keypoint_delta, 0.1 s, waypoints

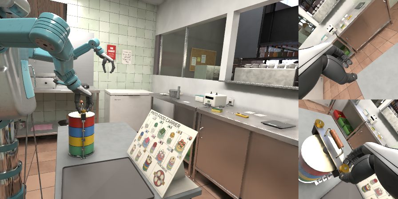R -333 223 903, 0 100 0, 61 0 79, 24, tips 15 25 124, 24 65 125, 6 64 125. L -314 21 1357, 0 100 0, -90 0 -44, 28, tips 15 -25 125, 21 -68 126, 4 -69 125. Base. Camera 1279, 1 16 99, 100 -6 0

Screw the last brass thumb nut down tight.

R501501501490499518508500481t500501500i500496500m500498500 L500500500496500498504500502t500500500i500500500m500500500 B500500500
